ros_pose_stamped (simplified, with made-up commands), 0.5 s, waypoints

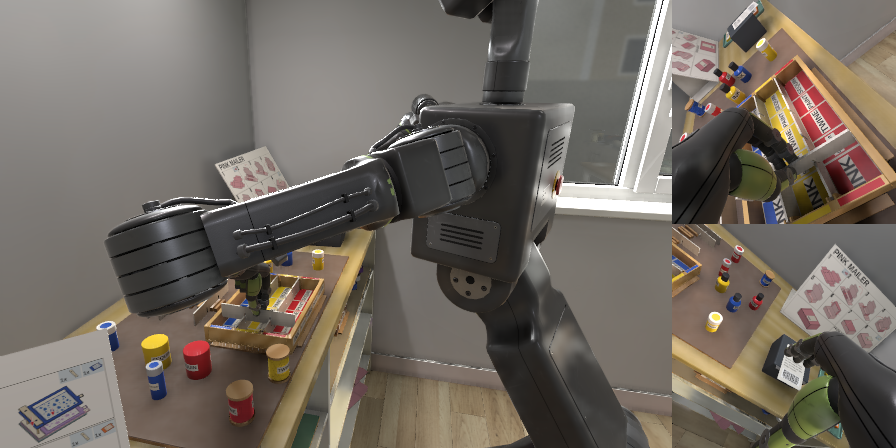R 402 -302 1050, -1 -1 -100, 92 40 -1, 96, tips 15 -12 123, 21 106 124, 4 106 125, -13 107 122, -28 104 102. L 396 210 866, 1 -1 -100, -40 92 -2, 0, tips 15 -41 124, 23 -53 125, 5 -53 125, -10 -43 56, -22 -41 51. Base. Camera -159 684 1301, 56 -76 -33, -80 -60 0
right_pose: {position: {x: 0.4021, y: -0.3015, z: 1.0500}, orientation: {x: -0.547, y: -0.837, z: 0.005, w: 0.003}}
right_gripper: {position: 0.0960}
right_thumb: {thumb_x: 0.0149, thumb_y: -0.0120, thumb_z: 0.1231}
right_index: {index_x: 0.0211, index_y: 0.1057, index_z: 0.1242}
right_middle: {middle_x: 0.0040, middle_y: 0.1063, middle_z: 0.1253}
right_ring: {ring_x: -0.0125, ring_y: 0.1067, ring_z: 0.1216}
right_little: {little_x: -0.0281, little_y: 0.1044, little_z: 0.1022}
left_pose: {position: {x: 0.3959, y: 0.2098, z: 0.8659}, orientation: {x: -0.204, y: 0.979, z: -0.008, w: 0.005}}
left_gripper: {position: 0.0000}
left_thumb: {thumb_x: 0.0145, thumb_y: -0.0406, thumb_z: 0.1236}
left_index: {index_x: 0.0231, index_y: -0.0530, index_z: 0.1253}
left_middle: {middle_x: 0.0054, middle_y: -0.0535, middle_z: 0.1246}
left_ring: {ring_x: -0.0098, ring_y: -0.0428, ring_z: 0.0556}
left_little: {little_x: -0.0219, little_y: -0.0415, little_z: 0.0507}
base: {forward: 0.0000, left: 0.0000, turn_left: 0.000}

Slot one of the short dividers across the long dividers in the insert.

right_pose: {position: {x: 0.4022, y: -0.3014, z: 1.0500}, orientation: {x: -0.547, y: -0.837, z: 0.005, w: 0.003}}
left_pose: {position: {x: 0.3968, y: 0.2109, z: 0.8526}, orientation: {x: -0.205, y: 0.979, z: -0.009, w: -0.003}}
left_thumb: {thumb_x: 0.0160, thumb_y: -0.0567, thumb_z: 0.1175}
left_index: {index_x: 0.0212, index_y: -0.0435, index_z: 0.1214}
left_middle: {middle_x: 0.0052, middle_y: -0.0448, middle_z: 0.1200}
left_ring: {ring_x: -0.0099, ring_y: -0.0422, ring_z: 0.0557}
left_little: {little_x: -0.0216, little_y: -0.0415, little_z: 0.0507}
